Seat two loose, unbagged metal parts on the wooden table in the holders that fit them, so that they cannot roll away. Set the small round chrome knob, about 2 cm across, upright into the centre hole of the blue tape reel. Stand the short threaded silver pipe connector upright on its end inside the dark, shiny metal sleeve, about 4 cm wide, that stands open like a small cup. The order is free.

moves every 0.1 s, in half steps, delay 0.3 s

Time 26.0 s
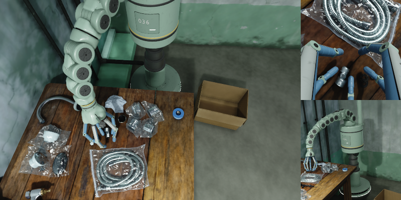C560 R440701320513593466405522523062t500462691i536488691m522530692r478530690l464488691e448595383

R496496522479502510500
R495500525482502510500
R497502521482500510500
R502500517482500507500
R502502517484500509500e524520537
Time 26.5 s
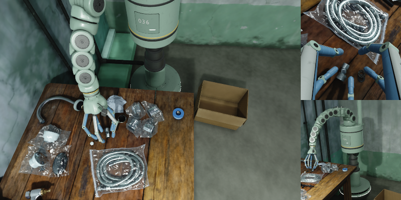C560 R439696323508587451404520520063t500462691i536488691m522531692r478531691l464488692e446585389

R499500514488500508500
R498500507
R500500503498500501500
hold
hold
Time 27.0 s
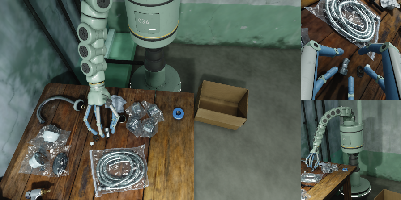C560 R438696327502579439403516519063t500462691i536488691m522531692r478531691l464488692e451588399

hold
hold
R499500498
R497500500
R497500500
hold
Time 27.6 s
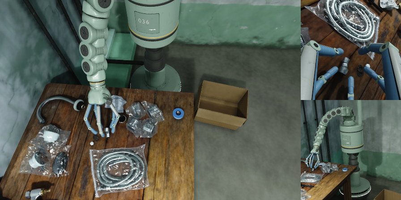C560 R438696328501579438403516518063t500462691i536488691m522531692r478531691l464488692e451588400

hold
R502514499500498500500t500502500i498501500m498498500r501498500l503501500
R503528497500496500500t500509498i489504498m493490497r507491498l512504497
R502530499500496500500t500502499i497501499m498497499r502498499l503501499
R500520500t500498501i502499501m501502501r499501501l498499501
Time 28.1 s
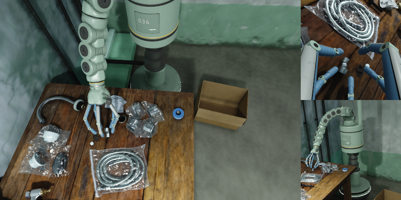C560 R438696328501579438403516518063t500462691i536488691m522530692r478531691l464488692e451589400

R499508498l494498502
Rt500499501
R500500500
hold
hold
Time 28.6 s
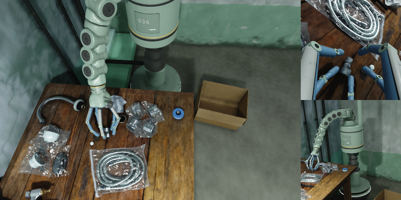C560 R438701327503579438403516516059t500464692i534489692m521528692r479529692l467489692e452594398

hold
Rt500506500i494502500m497495500r503496500l505502500
hold
Rt500506500i494502500m497495500r503496500l505502500
Rt500504499i495502499m497496499r503496499l505502499
Rt500513496i483505495m490486495r510486495l517505495
Rt500519493i474508490m484478490r517477490l527509490
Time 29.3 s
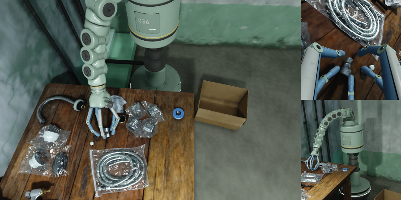C560 R438701327503579438403516516050t500469692i530490692m518525692r481526692l470490692e452594398

Rt500497501i504499501m502503501r500499500l500500501
Rr500500501
Rr500500501
hold
hold
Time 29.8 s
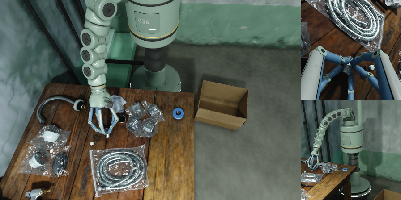C560 R438701327503579438403516516023t500485687i510497686m506509686r484522691l475492691e452594398

hold
R502492496l502501499
R501484492r502497499
R501480489
R501480486l502501499
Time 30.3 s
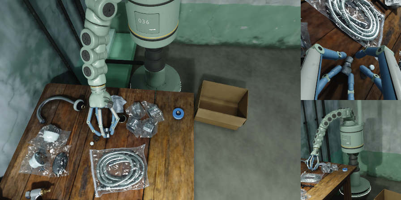C560 R438701327503579438403516516043t500473691i526492691m516522691r483524692l473491692e452594398

R501482483499500498500r502497499
R500486482497500497500l503501498
R499490480r502497499
R501488480497500497500r503497499l504501499
R500482482
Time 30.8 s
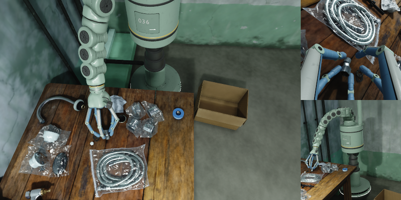C560 R439696324503578438403517516043t500473691i526492691m516522691r483523692l472491692e451590397

R500476484497500497500
R499468490r503496499
R499462496l504501499
R500472497l505502499
hold
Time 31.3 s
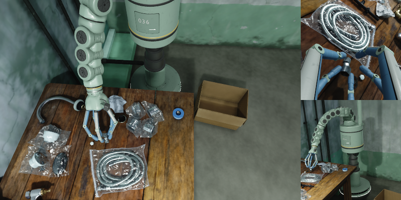C560 R439692319505577437403519516042t500473691i526492691m516522691r483523692l473491691e450588394

hold
hold
hold
Rl505502499
R501502502
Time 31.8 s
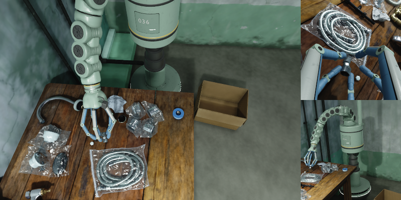C560 R439687318505577436403520516042t500473691i526492691m516522691r484522692l473491691e448583395

hold
Rl506502499
Rr503496498
hold
hold
hold
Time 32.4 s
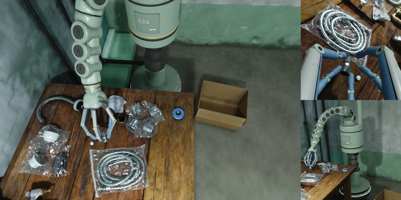C560 R439687318505577436403520516042t500473691i526492691m516522691r484523692l474491692e448583395

R503494497506512492500t500501500i499500500m499499500r501498499l504501499
R503488497514524485500t500504499i495502499m497495499r504495499l508503498
R500486497517528483500t500506499i492502498m495494498r505493498l510503497
R499486498518526484500t500504499
R499486498517526483500t500498501i503499501m502503501r502498500l501500500
